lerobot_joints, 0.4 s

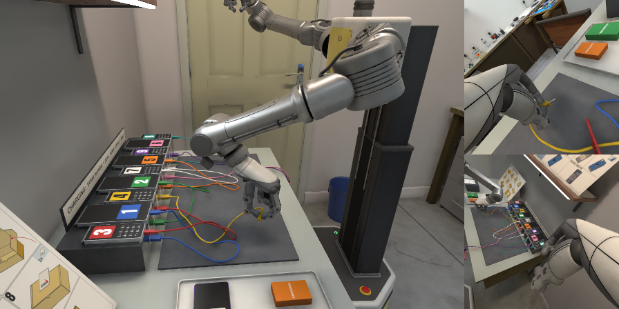R joints 80 68 -27 102 -72 93 -160, 478 -168 519, -13 12 -98, 72 69 -1, 12, tips 16 31 122, 18 71 124, 7 47 80, -11 44 71. L joints 53 78 -76 84 -92 103 -2, 438 524 50, -3 5 -100, 94 -33 -4, 0, tips 18 -42 121, 19 -61 123, 7 -49 68, -11 -47 60. Torso joints 771. Base. Camera 516 1117 487, -1 -91 -41, -100 1 0
{"right_j1.pos": 80.4, "right_j2.pos": 67.9, "right_j3.pos": -27.1, "right_j4.pos": 101.8, "right_j5.pos": -72.2, "right_j6.pos": 93.1, "right_j7.pos": -160.0, "right_grip.pos": 12, "right_thumb_x.pos": 16.4, "right_thumb_y.pos": 30.8, "right_thumb_z.pos": 122.2, "right_index_x.pos": 17.9, "right_index_y.pos": 71.4, "right_index_z.pos": 123.9, "right_middle_x.pos": 7.1, "right_middle_y.pos": 47.3, "right_middle_z.pos": 80.0, "right_ring_x.pos": -10.7, "right_ring_y.pos": 43.7, "right_ring_z.pos": 70.8, "left_j1.pos": 53.4, "left_j2.pos": 78.3, "left_j3.pos": -75.8, "left_j4.pos": 83.9, "left_j5.pos": -91.7, "left_j6.pos": 103.5, "left_j7.pos": -1.9, "left_grip.pos": 0, "left_thumb_x.pos": 18.4, "left_thumb_y.pos": -42.2, "left_thumb_z.pos": 121.5, "left_index_x.pos": 19.1, "left_index_y.pos": -60.7, "left_index_z.pos": 122.7, "left_middle_x.pos": 7.2, "left_middle_y.pos": -48.6, "left_middle_z.pos": 67.8, "left_ring_x.pos": -10.7, "left_ring_y.pos": -46.9, "left_ring_z.pos": 60.0, "t1.pos": 770.7, "forward.pos": 0.0, "left.pos": 0.0, "turn_left.pos": 0.0}

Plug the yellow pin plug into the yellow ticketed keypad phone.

{"right_j1.pos": 80.7, "right_j2.pos": 67.8, "right_j3.pos": -27.3, "right_j4.pos": 101.5, "right_j5.pos": -72.1, "right_j6.pos": 93.2, "right_j7.pos": -160.1, "right_grip.pos": 11, "right_thumb_x.pos": 16.5, "right_thumb_y.pos": 30.1, "right_thumb_z.pos": 122.2, "right_index_x.pos": 17.9, "right_index_y.pos": 71.3, "right_index_z.pos": 123.8, "right_middle_x.pos": 7.1, "right_middle_y.pos": 47.0, "right_middle_z.pos": 79.6, "right_ring_x.pos": -10.8, "right_ring_y.pos": 43.9, "right_ring_z.pos": 70.6, "left_j1.pos": 68.7, "left_j2.pos": 79.0, "left_j3.pos": -82.4, "left_j4.pos": 88.8, "left_j5.pos": -97.9, "left_j6.pos": 107.0, "left_j7.pos": -18.1, "left_grip.pos": 0, "left_thumb_x.pos": 20.6, "left_thumb_y.pos": -63.8, "left_thumb_z.pos": 111.0, "left_index_x.pos": 24.1, "left_index_y.pos": -39.8, "left_index_z.pos": 109.7, "left_middle_x.pos": 7.2, "left_middle_y.pos": -48.2, "left_middle_z.pos": 68.0, "left_ring_x.pos": -11.1, "left_ring_y.pos": -46.3, "left_ring_z.pos": 60.1, "t1.pos": 768.7, "forward.pos": 0.0, "left.pos": 0.0, "turn_left.pos": 0.0}
